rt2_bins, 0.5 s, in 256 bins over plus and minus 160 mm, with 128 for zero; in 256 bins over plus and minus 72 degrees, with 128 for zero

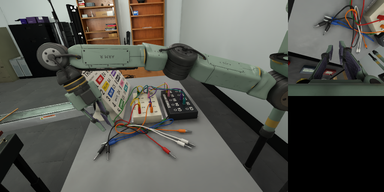R 807 181 146, -35 -4 -94, -52 -82 23, 18. Base. Camera 579 494 447, 22 -84 -49, -97 -22 -6

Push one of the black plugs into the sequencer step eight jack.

0 146 129 92 127 132 74 217 128 128 128
